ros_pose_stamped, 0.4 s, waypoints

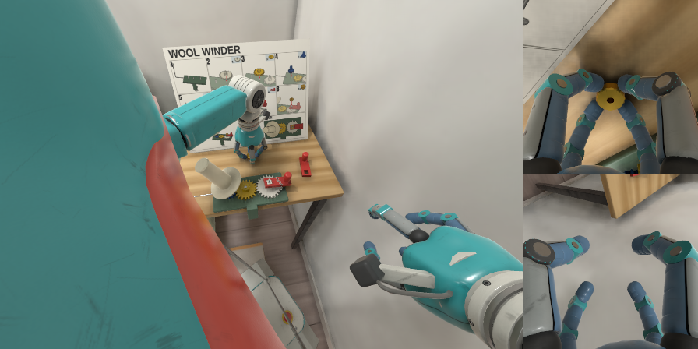R 315 10 954, 46 46 -76, 88 -12 46, 56, tips 0 -35 123, 34 0 123, 0 34 123, -34 0 123. L 323 399 772, 0 1 -100, 90 -44 0, 24, tips 0 18 121, 18 0 122, 0 -19 122, -19 0 122. Base. Head 54 54. Camera 119 59 1206, 35 47 -81, 81 -59 0
right_pose: {position: {x: 0.3153, y: 0.0105, z: 0.9543}, orientation: {x: -0.663, y: -0.664, z: -0.346, w: 0.001}}
right_gripper: {position: 0.0557}
right_thumb: {thumb_x: 0.0000, thumb_y: -0.0347, thumb_z: 0.1231}
right_index: {index_x: 0.0344, index_y: 0.0000, index_z: 0.1233}
right_middle: {middle_x: 0.0000, middle_y: 0.0344, middle_z: 0.1233}
right_ring: {ring_x: -0.0344, ring_y: 0.0000, ring_z: 0.1233}
left_pose: {position: {x: 0.3233, y: 0.3987, z: 0.7718}, orientation: {x: -0.847, y: -0.531, z: -0.001, w: 0.003}}
left_gripper: {position: 0.0243}
left_thumb: {thumb_x: 0.0000, thumb_y: 0.0183, thumb_z: 0.1212}
left_index: {index_x: 0.0182, index_y: 0.0000, index_z: 0.1217}
left_middle: {middle_x: 0.0000, middle_y: -0.0194, middle_z: 0.1221}
left_ring: {ring_x: -0.0192, ring_y: 0.0000, ring_z: 0.1218}
base: {forward: 0.0000, left: 0.0000, turn_left: 0.000}
head: {pan: 0.937, tilt: 0.942}

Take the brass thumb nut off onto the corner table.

right_pose: {position: {x: 0.3155, y: 0.0104, z: 0.9544}, orientation: {x: -0.663, y: -0.662, z: -0.351, w: 0.000}}
right_gripper: {position: 0.0555}
right_thumb: {thumb_x: 0.0000, thumb_y: -0.0345, thumb_z: 0.1231}
right_index: {index_x: 0.0347, index_y: 0.0000, index_z: 0.1234}
right_middle: {middle_x: 0.0000, middle_y: 0.0347, middle_z: 0.1234}
right_ring: {ring_x: -0.0347, ring_y: 0.0000, ring_z: 0.1234}
left_pose: {position: {x: 0.3233, y: 0.3987, z: 0.8018}, orientation: {x: -0.847, y: -0.531, z: -0.001, w: 0.003}}
left_gripper: {position: 0.0539}
left_thumb: {thumb_x: 0.0000, thumb_y: 0.0332, thumb_z: 0.1232}
left_index: {index_x: 0.0359, index_y: 0.0000, index_z: 0.1227}
left_middle: {middle_x: 0.0000, middle_y: -0.0350, middle_z: 0.1231}
left_ring: {ring_x: -0.0340, ring_y: 0.0000, ring_z: 0.1228}
base: {forward: 0.0000, left: 0.0000, turn_left: 0.001}
